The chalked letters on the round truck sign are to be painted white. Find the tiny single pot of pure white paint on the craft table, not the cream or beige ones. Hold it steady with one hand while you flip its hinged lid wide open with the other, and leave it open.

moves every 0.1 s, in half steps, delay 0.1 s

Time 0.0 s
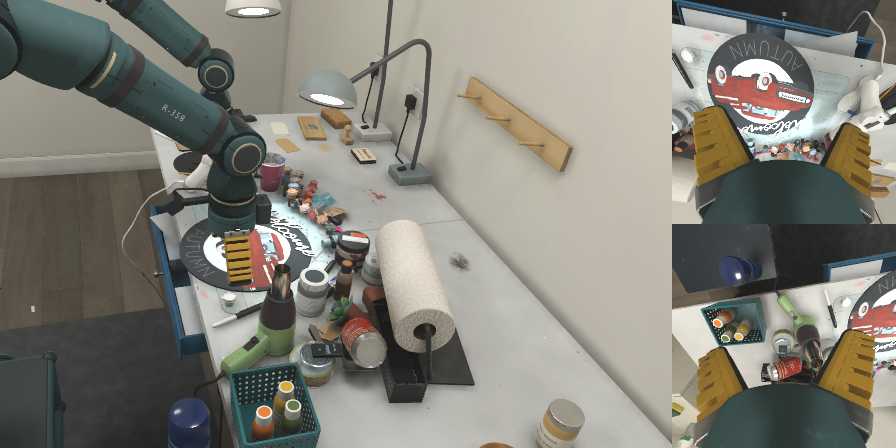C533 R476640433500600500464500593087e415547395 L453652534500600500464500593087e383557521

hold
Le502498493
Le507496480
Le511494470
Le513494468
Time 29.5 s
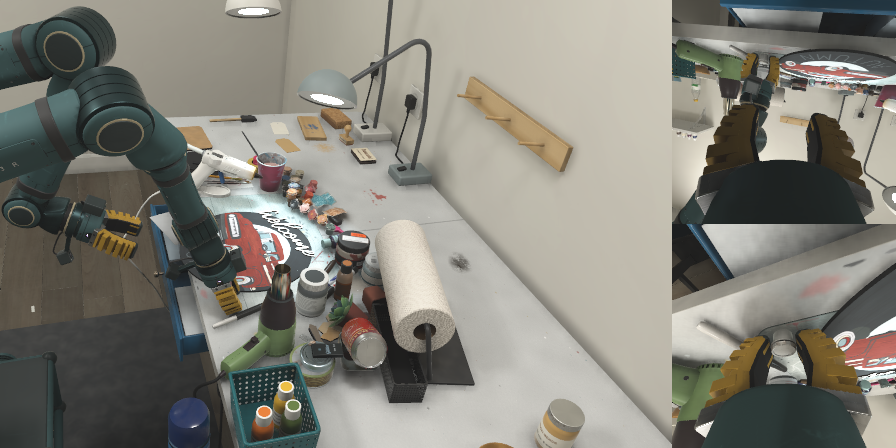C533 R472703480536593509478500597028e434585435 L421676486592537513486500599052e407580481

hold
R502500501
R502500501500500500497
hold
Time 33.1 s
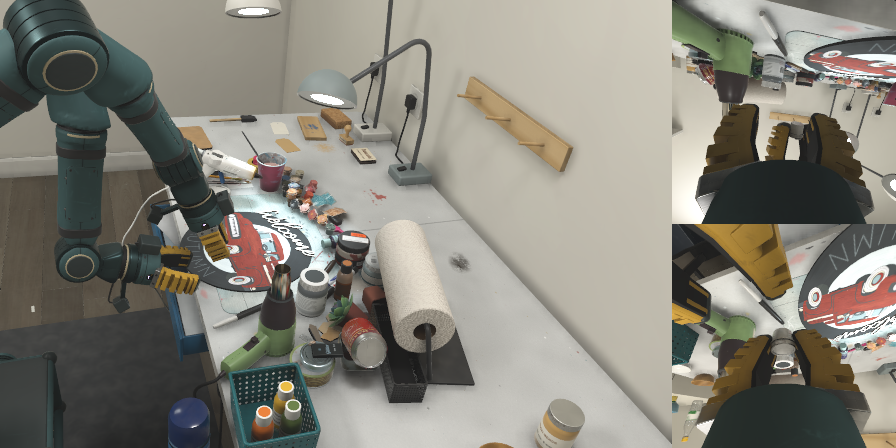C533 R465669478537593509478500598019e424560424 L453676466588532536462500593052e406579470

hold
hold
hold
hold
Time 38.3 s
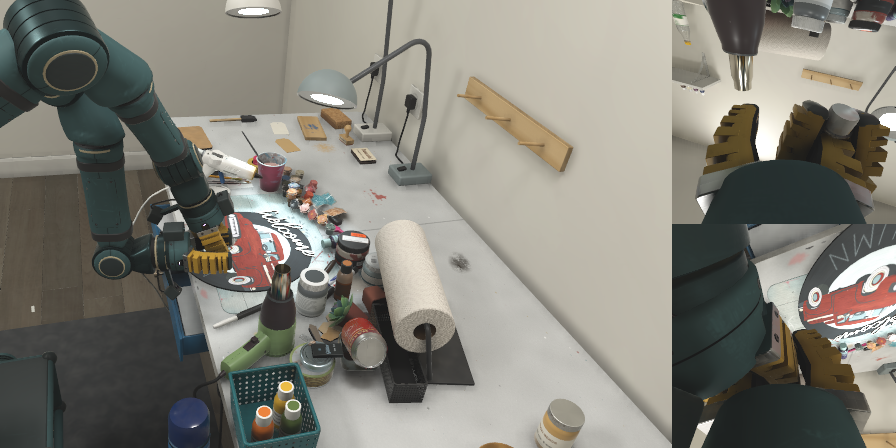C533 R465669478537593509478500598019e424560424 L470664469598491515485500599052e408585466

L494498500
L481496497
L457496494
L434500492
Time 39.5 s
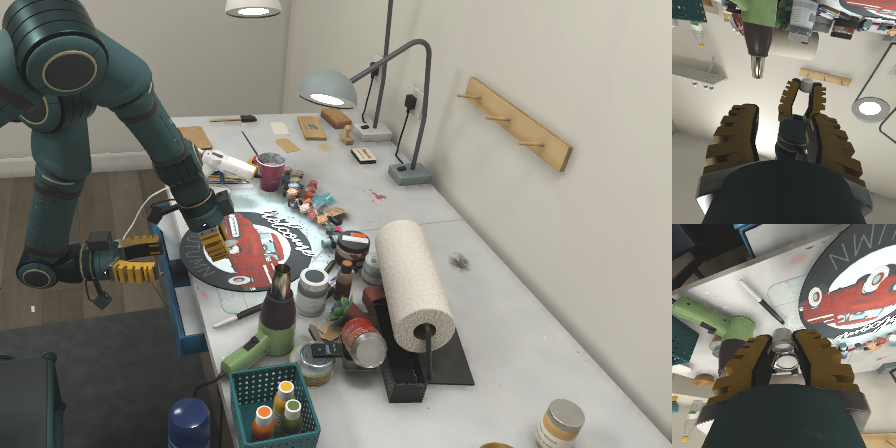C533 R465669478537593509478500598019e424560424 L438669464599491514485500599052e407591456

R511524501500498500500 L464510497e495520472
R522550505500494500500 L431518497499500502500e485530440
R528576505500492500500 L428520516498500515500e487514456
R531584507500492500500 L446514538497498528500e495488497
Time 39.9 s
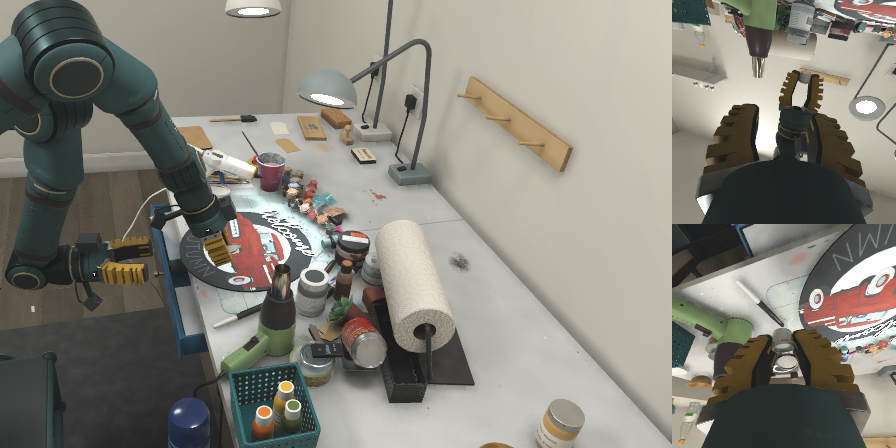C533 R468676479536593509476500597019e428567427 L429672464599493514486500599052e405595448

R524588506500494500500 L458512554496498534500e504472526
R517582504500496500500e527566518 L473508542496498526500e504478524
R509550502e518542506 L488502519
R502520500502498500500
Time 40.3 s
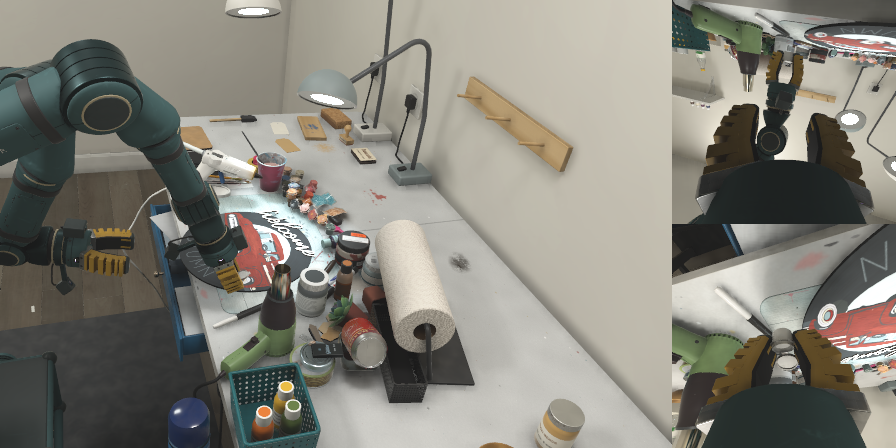C533 R472691480536593510472500596019e432577431 L422674472598511515485500599052e405591452

hold
hold
R500512500 L496502517
R502526500 L493502539
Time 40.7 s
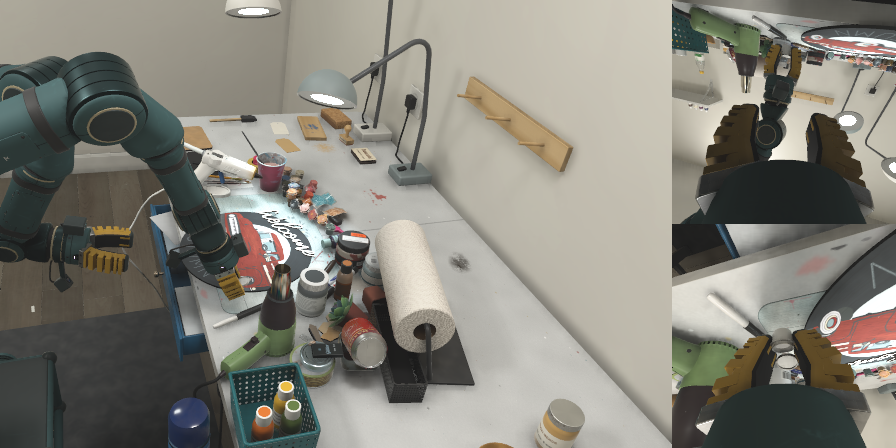C533 R472694480536593511471499596019e433579431 L422674473598512515484500599052e405590452

R500536502 L490500558e509520510
R500532502 L489500563e510520508
R500524500 L488500559e508524500
R500518500 L489500556e505530497
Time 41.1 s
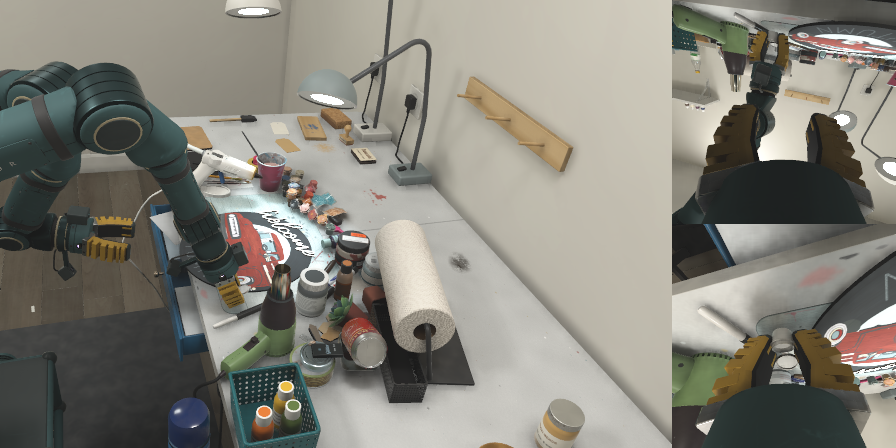C533 R473700480536593511471500596019e434584433 L420674483598513515485500599052e407594454

L491500548e503530495
L493500537e502524493
R500500498 L495500522e501516496
Le499508494
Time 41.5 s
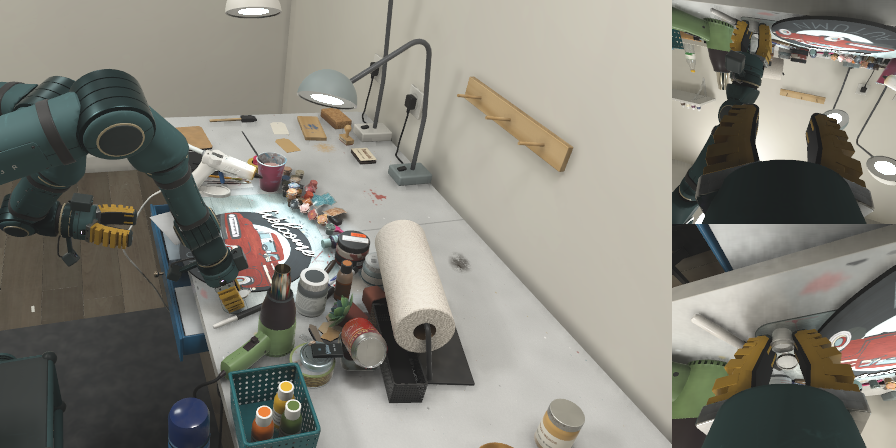C533 R473702480536593511471499596019e435586434 L418674493598513515485500599052e408600453

hold
hold
hold
R500500500500500500510
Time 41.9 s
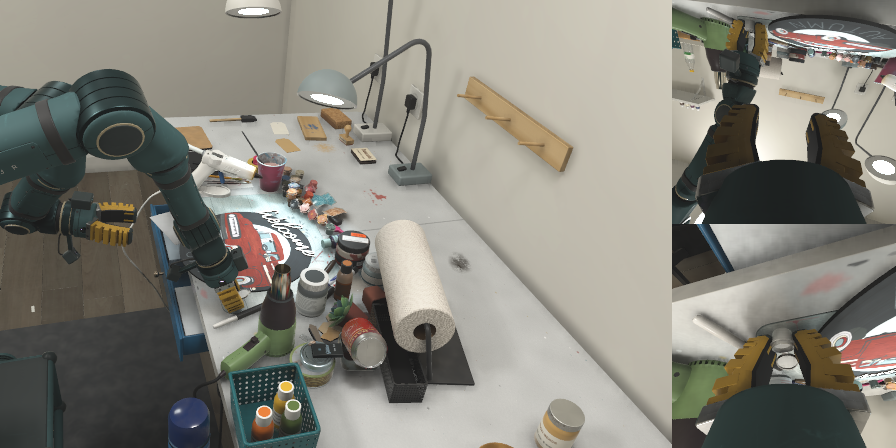C533 R473702480536593511471499596019e435586434 L417674494598512515484500599052e408600453

hold
hold
hold
hold
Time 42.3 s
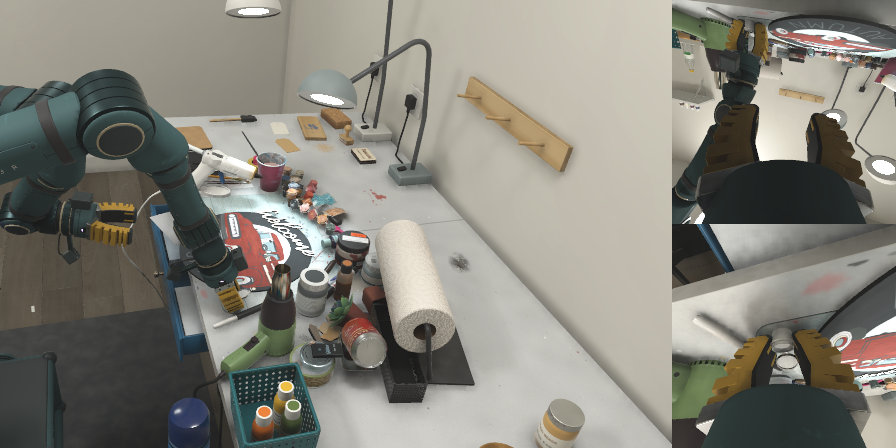C533 R473702480536593511471499596025e435586434 L418674494598512515484500599052e408600453

hold
R494492500
R483480496
R467460492
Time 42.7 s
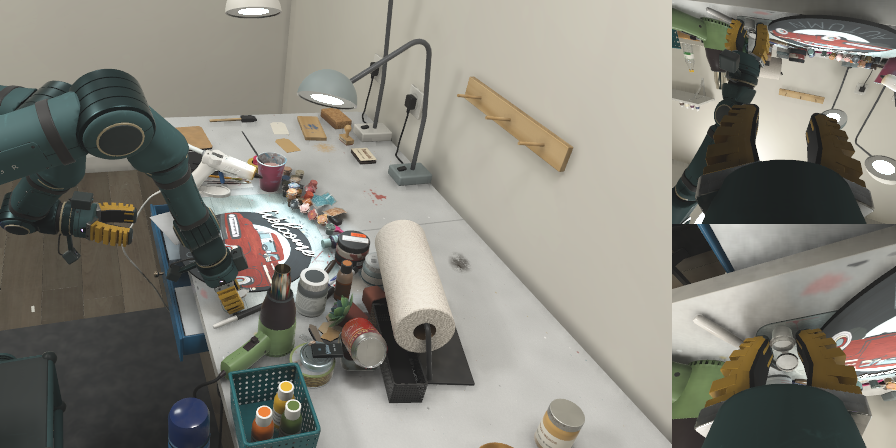C533 R472702480536593511471499596028e435585433 L418674494598512515484500599052e408600453

R455444486
R451430485
R454424489
R461426491
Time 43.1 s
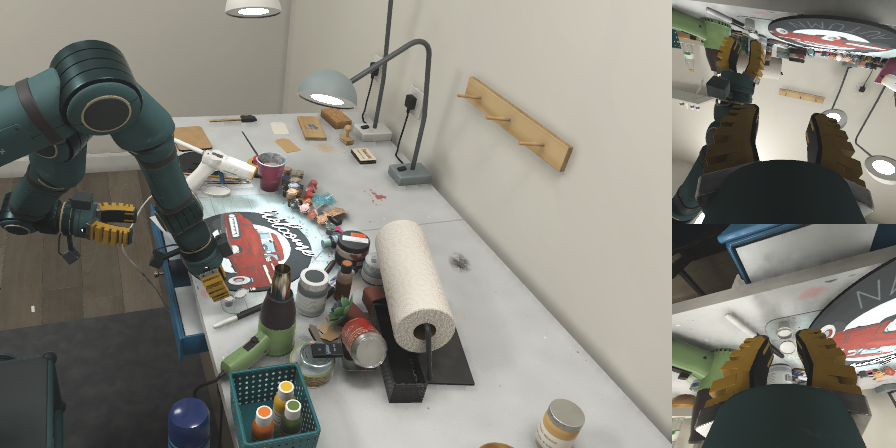C533 R463689477536593512471499596028e429570429 L418674494598512515484500599052e408600453

R469436491
R480456493
R489480499
R496496501
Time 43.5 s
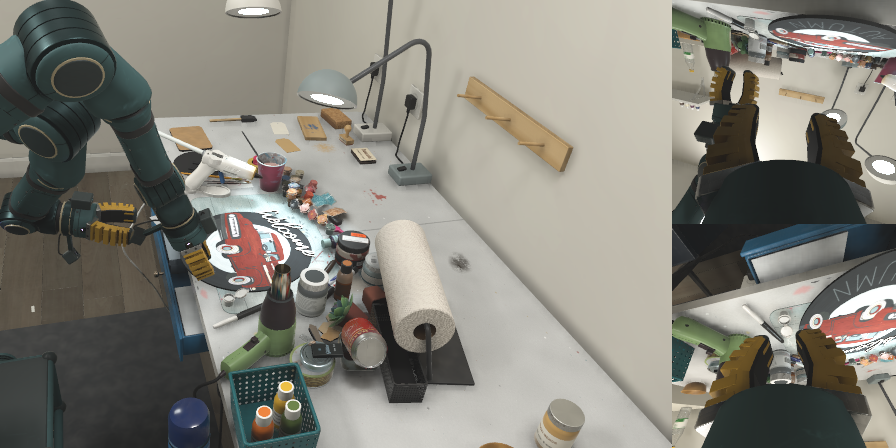C533 R457677476536593511471499596028e425562425 L417674494598512515484500599052e408600453

hold
hold
hold
hold
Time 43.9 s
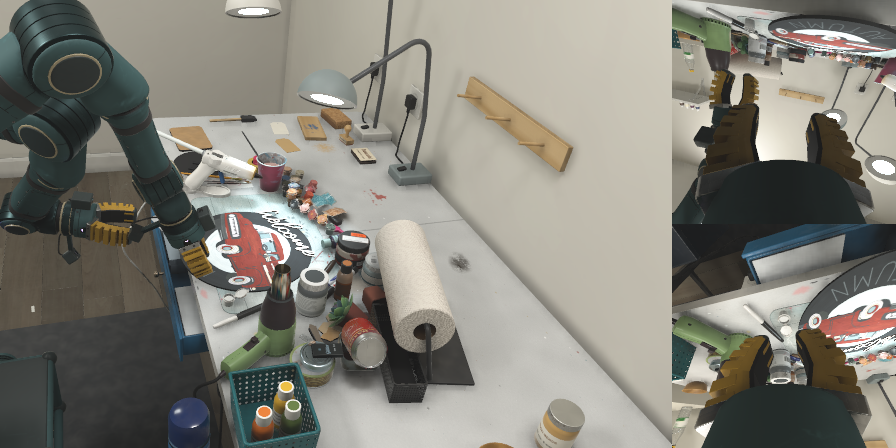C533 R457677476536593511471499596028e425562425 L417674494598512515484500599052e408600453

hold
hold
hold
hold
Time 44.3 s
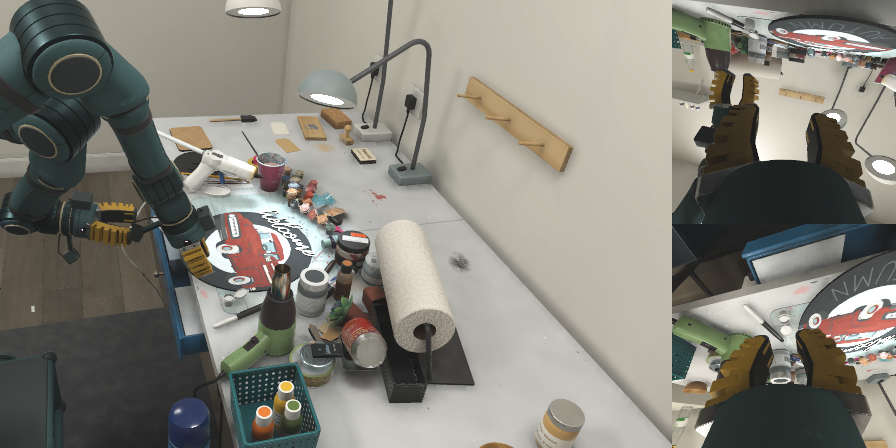C533 R457677476536593511471499596028e425562425 L417674494598512515484500599052e408600453

hold
hold
hold
hold
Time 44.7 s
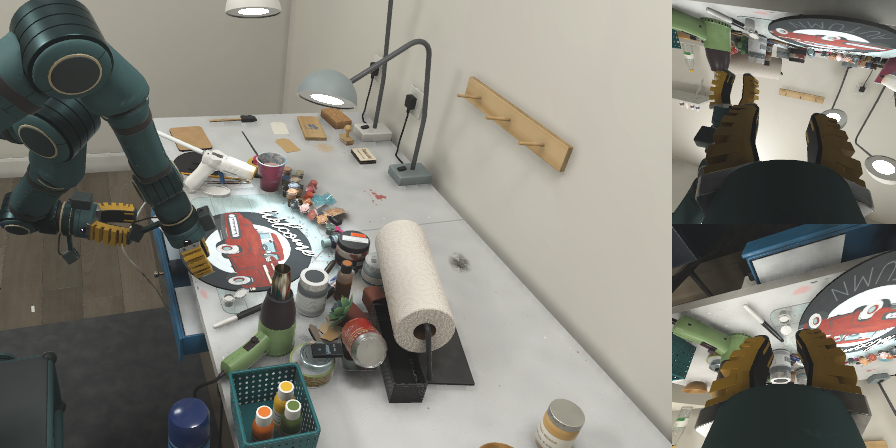C533 R457677476536593511471499596028e425562425 L417674494598512515484500599052e408600453

done
